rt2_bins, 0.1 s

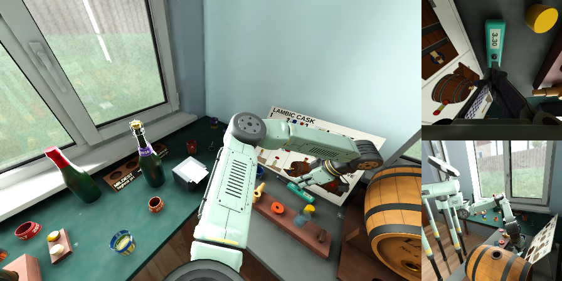R 578 -434 59, 32 20 -93, -54 84 0, 0. Base. Head -6 38. Camera 242 -9 580, 78 -8 -61, -11 -99 0

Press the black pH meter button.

0 128 128 128 128 128 128 255 128 128 128 128 128
